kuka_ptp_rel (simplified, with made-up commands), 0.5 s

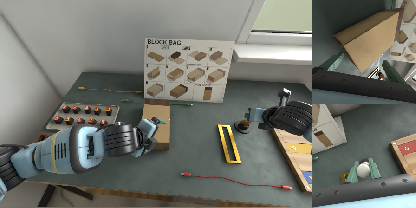R joints 53 68 -44 117 36 -66 60, 523 -399 89, 60 -12 -79, -20 -98 0, 27. L joints 71 29 -74 123 28 -74 136, 439 3 80, 48 -41 -77, 60 -49 64, 110. Torso joints 434. Base. Head 0 49. Camera 177 0 562, 66 0 -75, 0 -100 0

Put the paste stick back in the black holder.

R: PTP_REL {A1 1.94, A2 -1.52, A3 -0.39, A4 -2.77, A5 4.42, A6 -2.07, A7 -3.43}
R: GRIP(0.5)
L: PTP_REL {A1 0.00, A2 -0.01, A3 0.01, A4 -0.05, A5 0.02, A6 0.02, A7 -0.02}
L: GRIP(109.8)
